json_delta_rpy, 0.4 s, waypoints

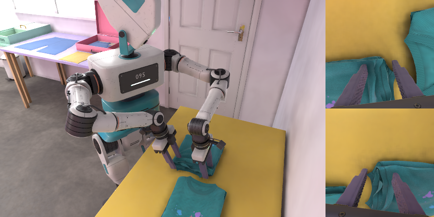R 386 13 34, 20 29 -94, -45 88 17, 54. L 513 89 33, 8 23 -97, 44 -88 -17, 54. Base. Camera 967 -491 811, -67 50 -54, 61 80 -1

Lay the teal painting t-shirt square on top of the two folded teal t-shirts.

{"right": {"position": {"x": 0.5, "y": -1.8, "z": -12.5}}, "left": {"position": {"x": 0.4, "y": -0.5, "z": -11.1}}}
